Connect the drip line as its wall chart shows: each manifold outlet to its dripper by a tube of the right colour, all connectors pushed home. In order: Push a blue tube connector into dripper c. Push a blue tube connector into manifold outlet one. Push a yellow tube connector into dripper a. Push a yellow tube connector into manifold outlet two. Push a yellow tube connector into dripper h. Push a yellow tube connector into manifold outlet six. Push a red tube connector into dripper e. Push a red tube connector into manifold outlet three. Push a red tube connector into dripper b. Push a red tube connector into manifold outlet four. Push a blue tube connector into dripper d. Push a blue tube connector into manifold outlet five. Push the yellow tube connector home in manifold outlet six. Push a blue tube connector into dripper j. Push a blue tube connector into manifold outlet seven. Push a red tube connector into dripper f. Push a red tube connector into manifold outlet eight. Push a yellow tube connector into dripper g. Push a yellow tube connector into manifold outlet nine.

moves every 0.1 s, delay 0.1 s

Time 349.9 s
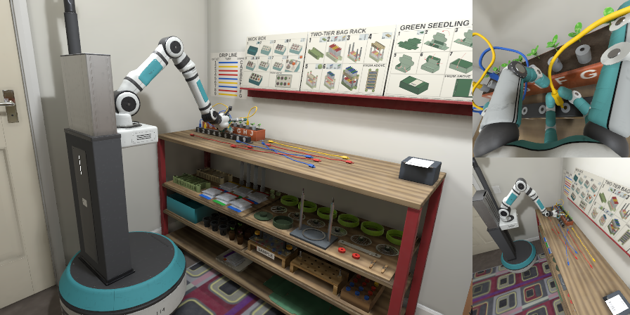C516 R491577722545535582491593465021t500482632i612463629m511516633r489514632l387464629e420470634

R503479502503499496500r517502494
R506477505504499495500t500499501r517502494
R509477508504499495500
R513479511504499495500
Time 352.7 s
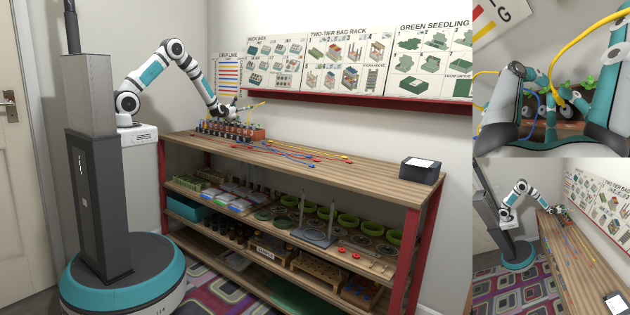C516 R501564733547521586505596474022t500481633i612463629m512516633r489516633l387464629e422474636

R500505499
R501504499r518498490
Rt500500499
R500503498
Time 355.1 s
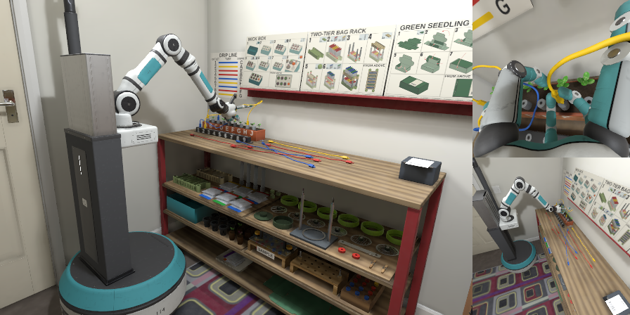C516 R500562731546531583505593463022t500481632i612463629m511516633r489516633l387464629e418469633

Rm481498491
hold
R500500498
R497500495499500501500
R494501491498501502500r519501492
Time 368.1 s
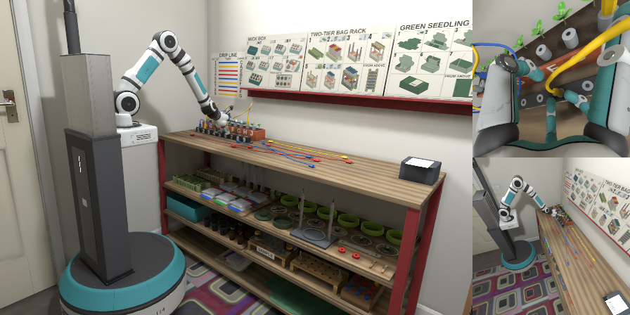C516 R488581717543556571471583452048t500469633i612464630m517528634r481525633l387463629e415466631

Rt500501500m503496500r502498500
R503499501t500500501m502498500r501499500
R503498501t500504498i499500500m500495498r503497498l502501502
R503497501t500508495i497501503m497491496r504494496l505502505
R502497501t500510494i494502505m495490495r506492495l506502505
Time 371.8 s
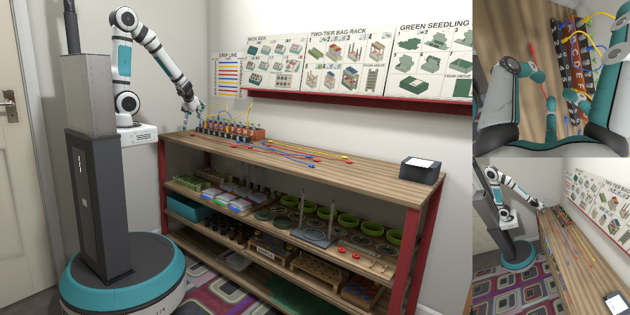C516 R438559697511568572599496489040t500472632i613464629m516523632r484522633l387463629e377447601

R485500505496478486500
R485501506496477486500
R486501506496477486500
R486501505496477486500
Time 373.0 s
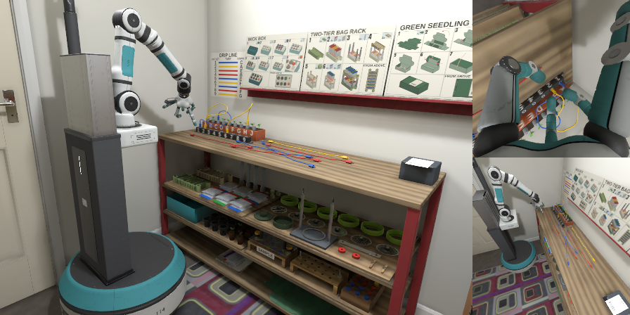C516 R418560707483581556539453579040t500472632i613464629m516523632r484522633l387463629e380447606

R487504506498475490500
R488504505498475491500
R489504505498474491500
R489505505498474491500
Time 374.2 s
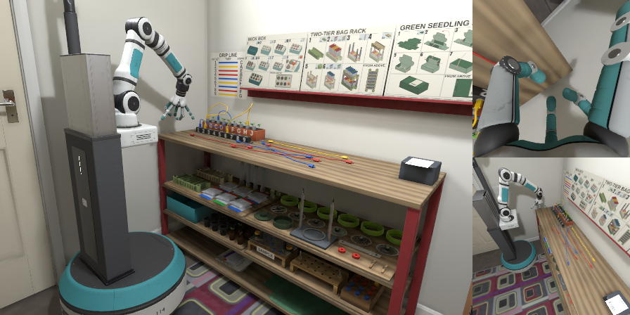C516 R405568714472595513427470561040t500472632i613464629m516523632r484522633l387463629e387453626

R498506500497485497500
R499504499498491498500
R500502499500496499500
hold
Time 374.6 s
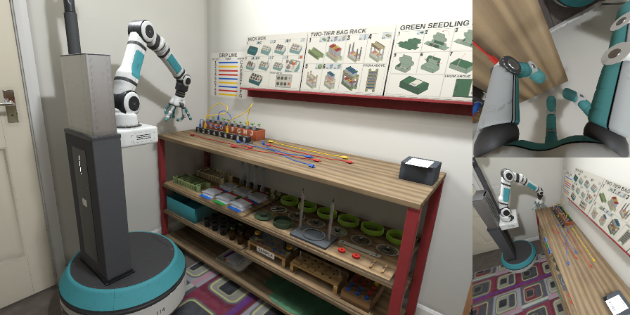C516 R405570714474596505417474550040t500472632i613464629m516523632r484522633l387463629e387454630

R500501498500500500500
R500501498
R502503497
R506507494
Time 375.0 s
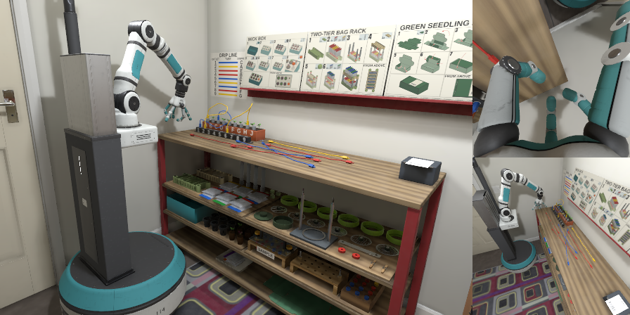C516 R405571714474596505417475550040t500472632i613464629m516523632r484522633l387463629e388455630

R511515489
R517524483
R520530480
R517530483
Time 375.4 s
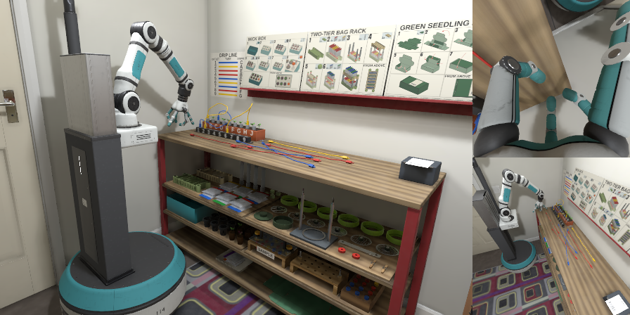C516 R411580707473596505417474550040t500472632i613464629m516523632r484522633l387463629e392456631

R512526488
R506522493
R502519497
R501516498
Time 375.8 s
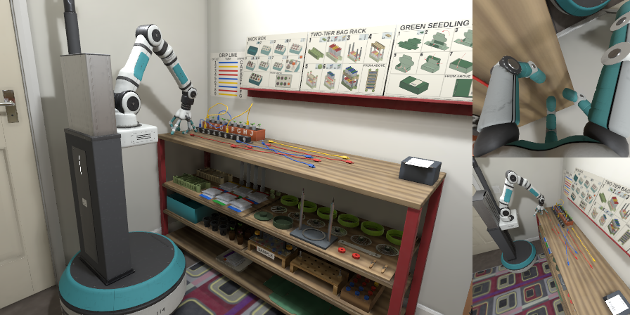C516 R414590704473596505417474550040t500472632i613464629m516523632r484522633l387463629e395459635

R500513498
R499508498
R497504496
R495502492
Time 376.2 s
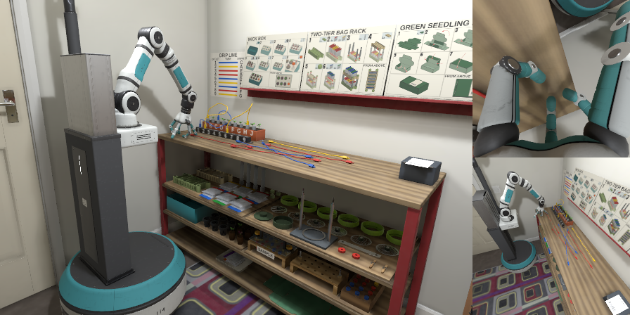C516 R414594704473596505417474550040t500472632i613464629m516523632r484522633l387463629e396460637

R492501488
R489500486
R488498485
R491495487
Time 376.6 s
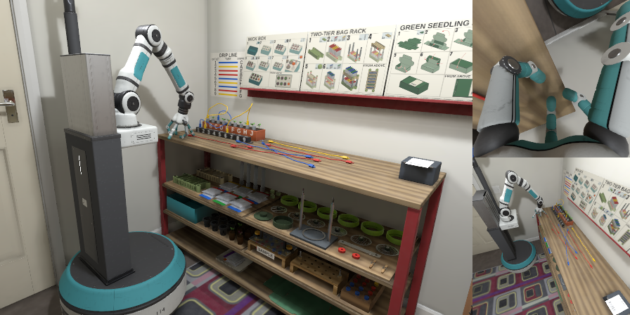C516 R409594699474596505417475550040t500472632i613464629m516523632r484522633l387463629e394458633

R496488493501499498500
R502479503502497495500
R509471515502496492500
R516466527502494488500
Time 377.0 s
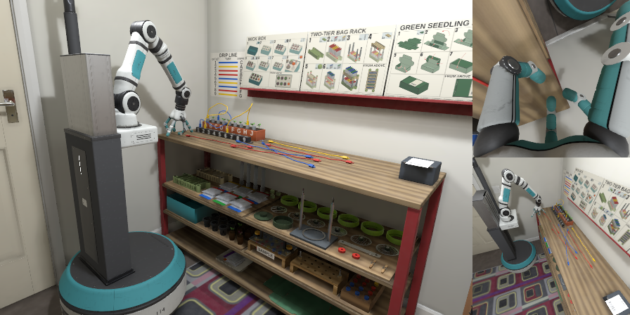C516 R410585700480598507414480546040t500472632i613464629m516523632r484522633l387463629e389454628

R520466535500493486500
R522471538497493487500
R521479535496494489500
R515488525495496492500
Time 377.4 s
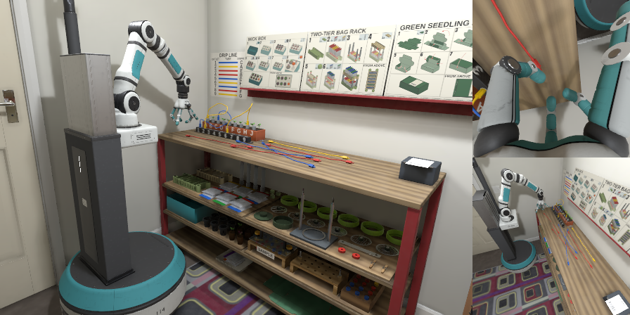C516 R420572716499600502407498537040t500472632i613464629m516523632r484522633l387463629e388456633

R509495513496498495500
R504499505
R501500500500500499500
hold
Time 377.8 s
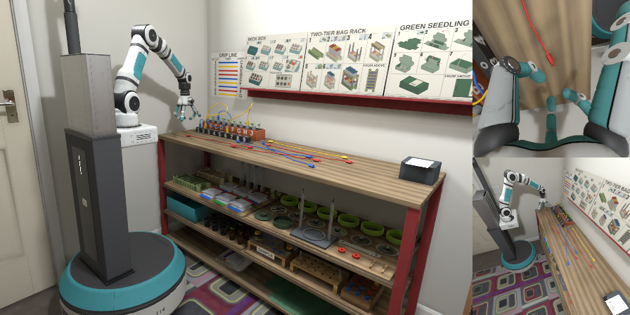C516 R423571720503600498407504536040t500472632i613464629m516523632r484522633l387463629e389458636

hold
R504507497500498501500
R508515495500496501500
R513527493501494501500
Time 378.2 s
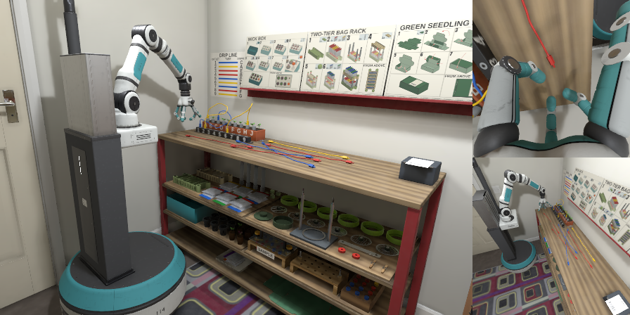C516 R424574719503600498406503533040t500472632i613464629m516523632r484522633l387463629e390459637

R517535492502492502500
R518538491501491502500
R515537491501492501500
R510531494501495501500
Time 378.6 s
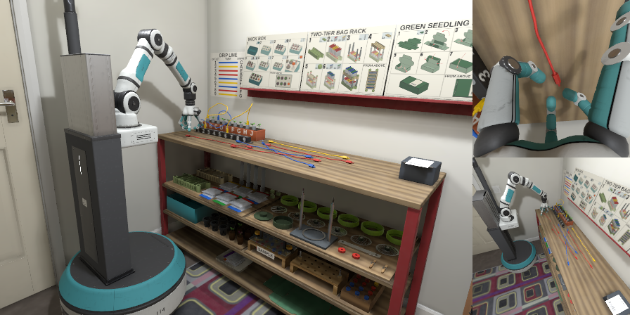C516 R431589716500600499402500521040t500472632i613464629m516523632r484522633l387463629e396463643

R505525496
R502518498
R501512498
R500506499
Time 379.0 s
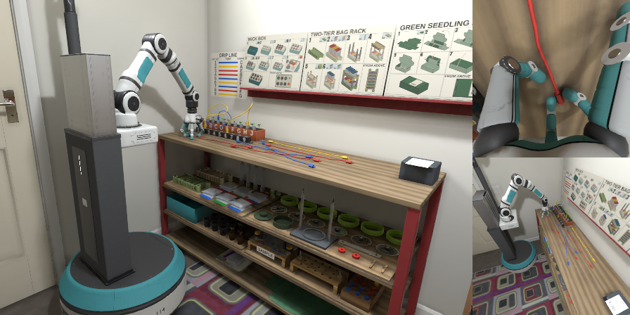C516 R432598716500600500402500520040t500472632i613464629m516523632r484522633l387463629e399467646

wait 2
R500502498t500501500m499499500r501499500
Rt500505500m497496500r503496500
hold
Rm499499501r502496501
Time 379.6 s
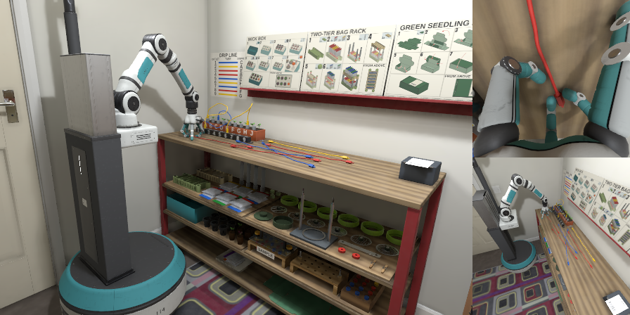C516 R432598716500600500402500520034t500475632i613464629m515521632r485520632l387463629e399467646

Rt500503501m501502501r503496501
Rt500503500
Rt500501500m499500500r501499500
Rt500504497i497501502m496495497r503497497l503501502
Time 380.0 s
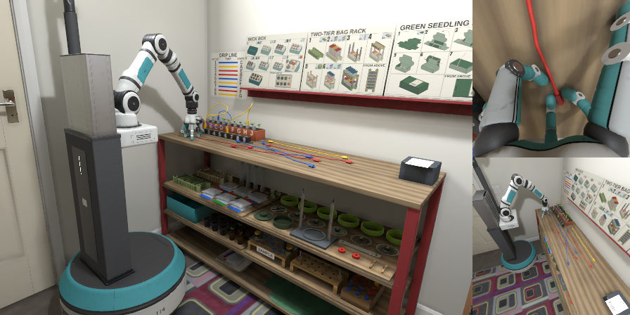C516 R432598716500600500402500520029t500479632i613464629m516521633r487517633l387463629e399467646

Rt500509493i494502505m492491493r506493493l505502505
Rt500511491i494502505m491489492r508491492l506502505
R500501499t500508495i494502505m491491494r508492494l506502505
Rt500504499i494502505m492494496r507496496l506502505
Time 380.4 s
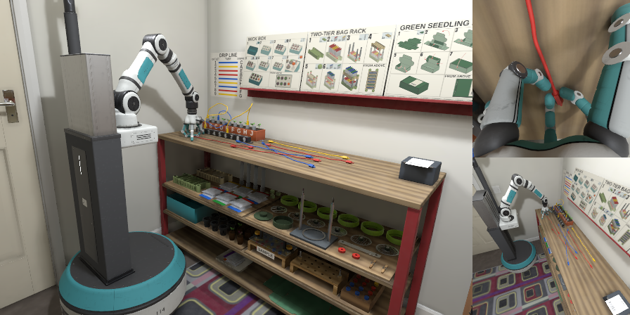C516 R432598716500600500402500520015t500488625i609465632m514514629r488510628l391465632e399467646

Rt500501502i494502505m493496497r507498498l506502505
Rt500491508i499500501m498502503r499506505l500500501
R500500499t500489508i504498496r499507506l495498496
Rt500489507i505498495m497503503r499508506l495498495
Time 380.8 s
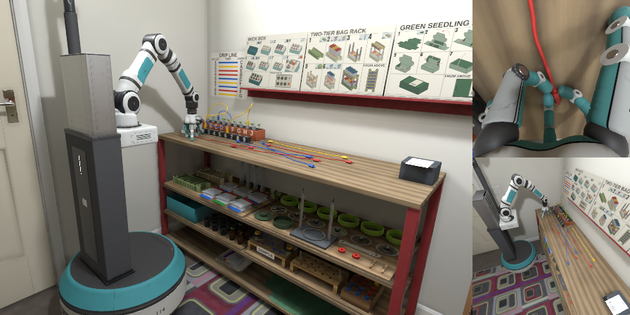C516 R432598716500600500402500520016t500486630i608465633m514513631r488509629l391465633e399467646

Rt500493504i505498495m496503502r500508504
R500502498t500497502i502499498r502507503l498500498
Rt500499502m495502501r503506502
Rm495502500l500500501
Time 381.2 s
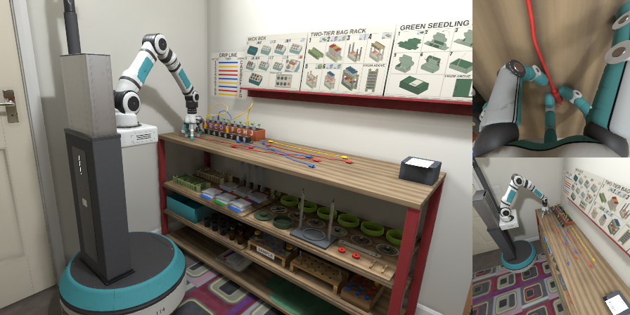C516 R432598716500600500402500520025t500479634i613463628m513515634r486515634l387463628e399467646

Rt500500501r504505501
Rm495501499r504504500
Rr505503500
Rt500501500m494500499l499500499
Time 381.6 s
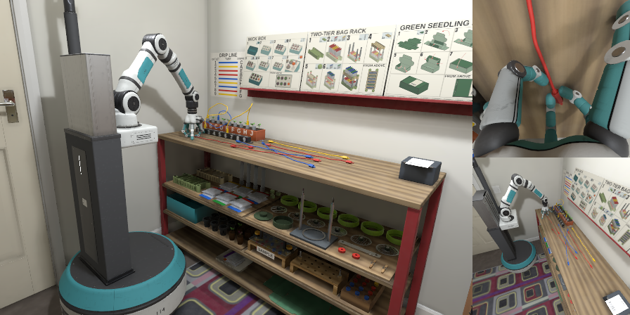C516 R433598716500600500402500520025t500480634i613463628m513516634r487517634l388464630e399467646

Rm494500499
Rm494500498r506502499
Rt500500499
Rt500501499m493500497r506501499
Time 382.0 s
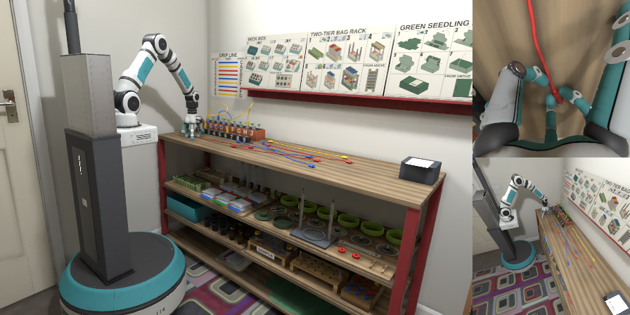C516 R433598716500600500402500520024t500481634i613463628m513516634r487517634l389464631e399467646

Rr506501499
Rr507501499
Rm492499498
Rm492499497
Rr507500498
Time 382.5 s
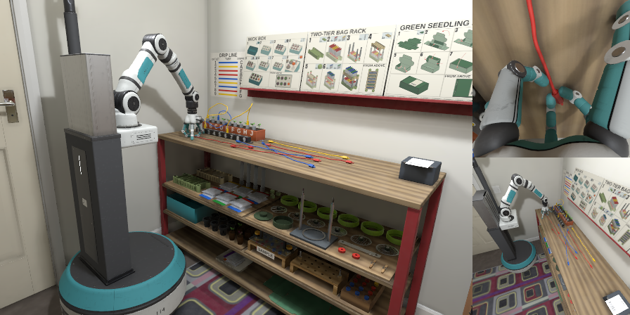C516 R432598716500600500402500520024t500481633i613463628m512516633r488516633l389464631e399467646

Rt500501499r508500498
Rm491499497
hold
R500501498501500502500t500501499m491498497r508500498
R501500498501500505500
R501499498501500508500t500502499m491498496r509499497
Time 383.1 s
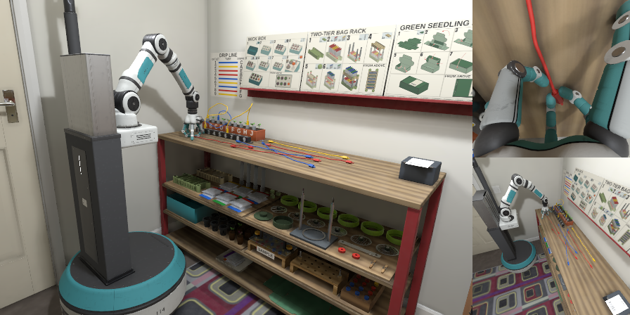C516 R432598716496600501402496520024t500481632i613463628m512516634r488516634l389464631e400467646

R501497498502500510500m490498496r509499497
R502493498502500511500t500501500m490498495
R502489499502500510500r509499497
R502483499502500508500m490497495r510498496
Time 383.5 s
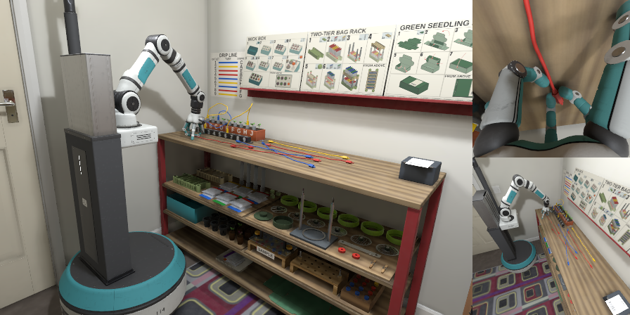C516 R433595716481598504404481519023t500482633i613463629m512516634r488516634l389464631e403468645

R501479498501500507500
R501478498501500505500m489497495
R501480499501499504500m489497494
R501484499500500503500
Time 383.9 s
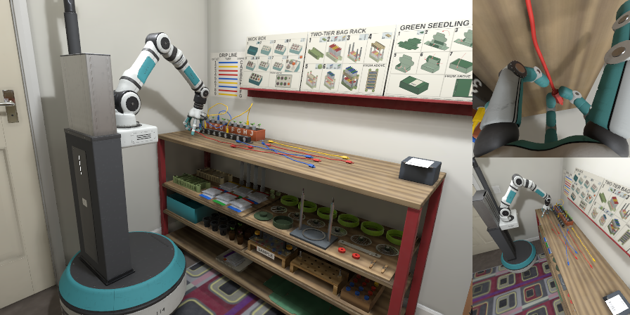C516 R433585715474596506405473518023t500482633i613463629m512516634r488516634l389464631e404466641

R501490498500500503500r511498495
R500496498m489497494
R501499499
Rm488496494r511498495
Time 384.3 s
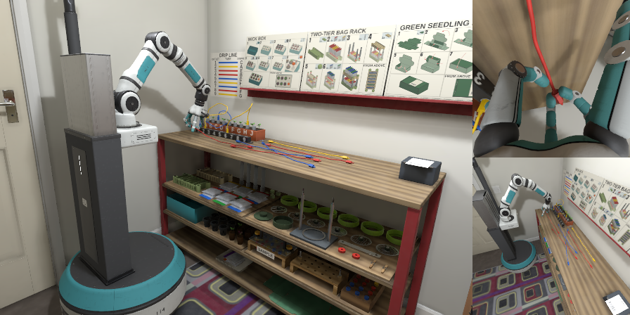C516 R433583715471596506406471518023t500481633i613463629m512516633r488516633l389464631e404465640

Rm488496493
R499500498500500499500r511498494
R497496498500499496500
R495490498500496492500m488496493
